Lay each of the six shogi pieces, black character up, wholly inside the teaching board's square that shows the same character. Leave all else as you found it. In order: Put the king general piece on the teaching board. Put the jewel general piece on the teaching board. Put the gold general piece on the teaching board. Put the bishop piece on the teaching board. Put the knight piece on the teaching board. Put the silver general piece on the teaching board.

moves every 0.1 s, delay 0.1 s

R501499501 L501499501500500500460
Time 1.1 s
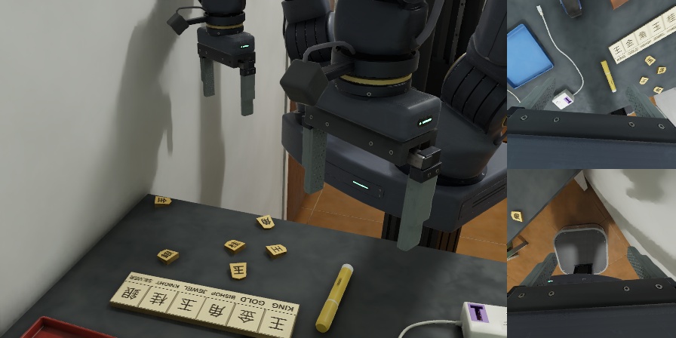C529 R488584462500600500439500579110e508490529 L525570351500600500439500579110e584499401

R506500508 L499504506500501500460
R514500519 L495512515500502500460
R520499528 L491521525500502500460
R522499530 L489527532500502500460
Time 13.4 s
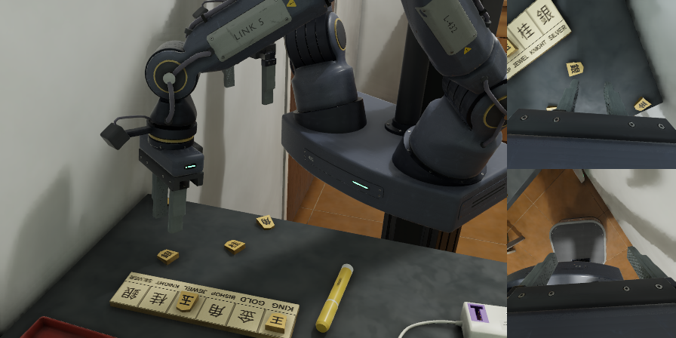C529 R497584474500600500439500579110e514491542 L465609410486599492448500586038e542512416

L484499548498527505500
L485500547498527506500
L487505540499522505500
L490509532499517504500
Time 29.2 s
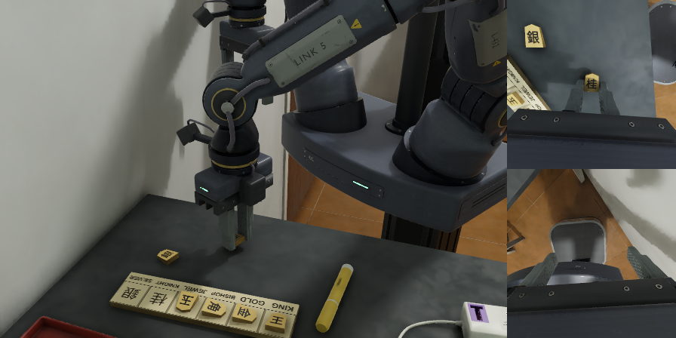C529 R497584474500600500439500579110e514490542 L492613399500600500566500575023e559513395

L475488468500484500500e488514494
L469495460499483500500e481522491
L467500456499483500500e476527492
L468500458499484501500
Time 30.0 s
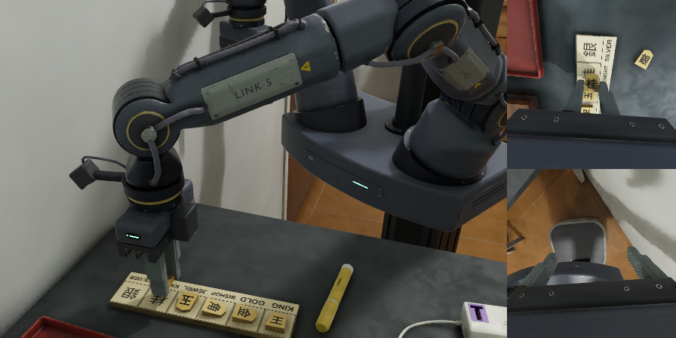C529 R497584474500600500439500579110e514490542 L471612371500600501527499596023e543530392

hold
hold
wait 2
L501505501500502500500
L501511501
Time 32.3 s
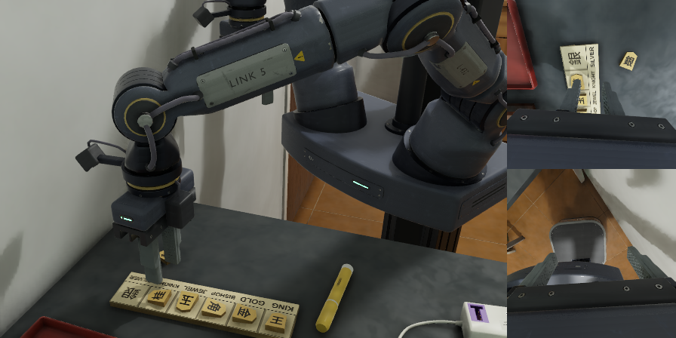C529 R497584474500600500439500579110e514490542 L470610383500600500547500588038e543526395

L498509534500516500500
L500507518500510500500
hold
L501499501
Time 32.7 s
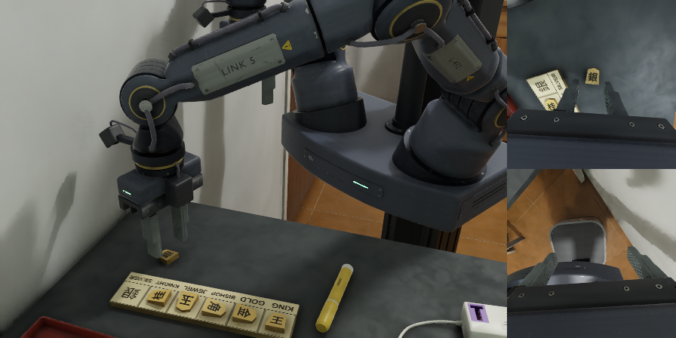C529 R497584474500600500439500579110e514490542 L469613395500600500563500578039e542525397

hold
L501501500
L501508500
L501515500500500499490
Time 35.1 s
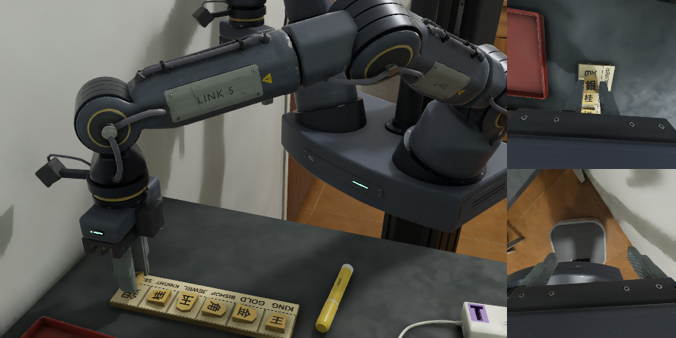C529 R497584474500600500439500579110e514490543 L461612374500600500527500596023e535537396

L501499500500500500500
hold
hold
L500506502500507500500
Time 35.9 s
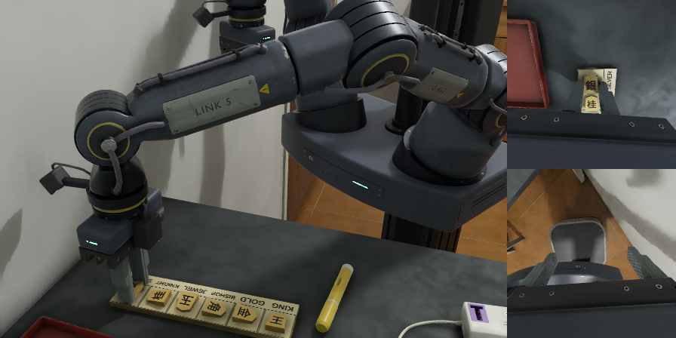C529 R497584474500600500439500579110e514490542 L460616374500600500537500593023e534539396

L501501500500500500510
hold
hold
hold
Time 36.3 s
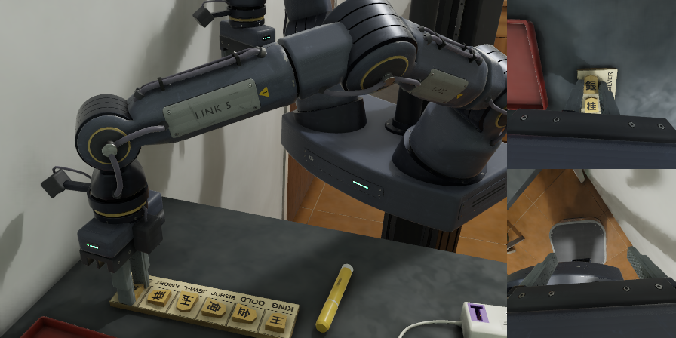C529 R497584474500600500439500579110e514490542 L461616374500600500537500593025e534540396

hold
hold
L501498501
L501491501
L502482501
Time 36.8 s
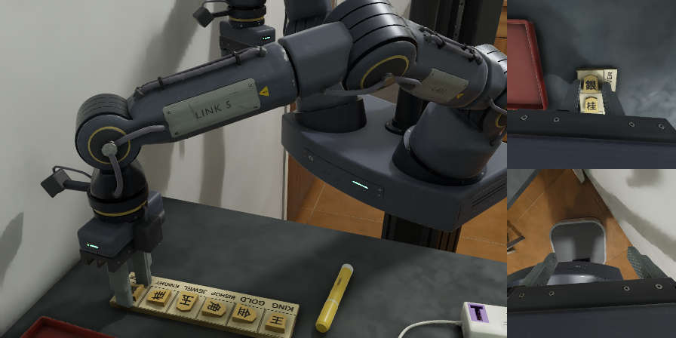C529 R497584474500600500439500579110e514490542 L461615375500600500537500593033e534539396

L509477505
L517475509500500500540
L526469514500500500540e528466496
L531465516500500500540
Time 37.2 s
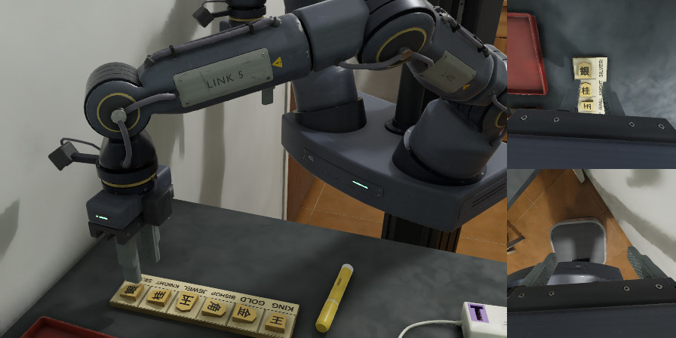C529 R497584474500600500439500579110e514490542 L467605378500600500537500593033e541528395

L529467514500500500540
L523473512500500500540
L513485507500500500533
L506494503
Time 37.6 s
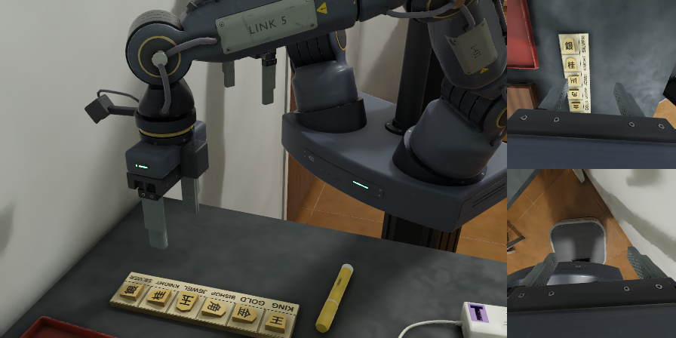C529 R497584474500600500439500579110e514490542 L476594382499600500537501593073e551517396

hold
hold
hold
hold
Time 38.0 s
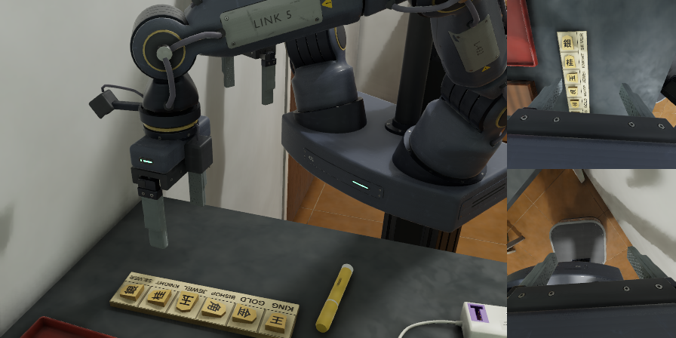C529 R497584474500600500439500579110e514490542 L476594382500600500537500593090e552517396

hold
hold
hold
hold
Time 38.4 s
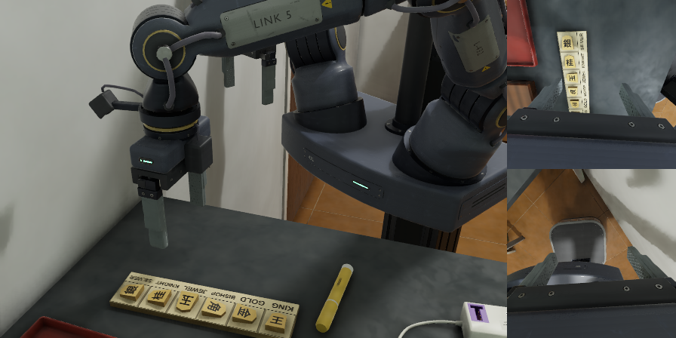C529 R497584474500600500439500579110e514490542 L476594382500600500537500593090e552517396

hold
hold
hold
hold
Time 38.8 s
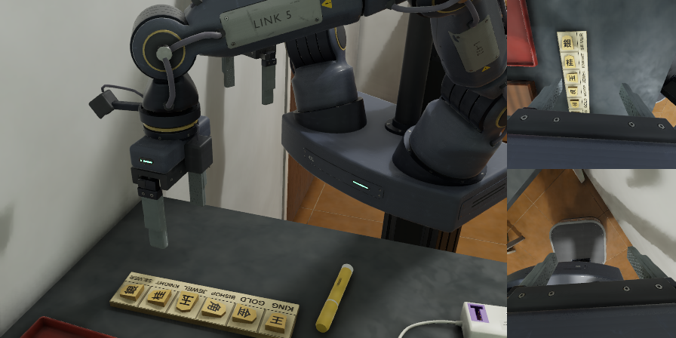C529 R497584474500600500439500579110e514490542 L476594382500600500537500593090e552517396

done
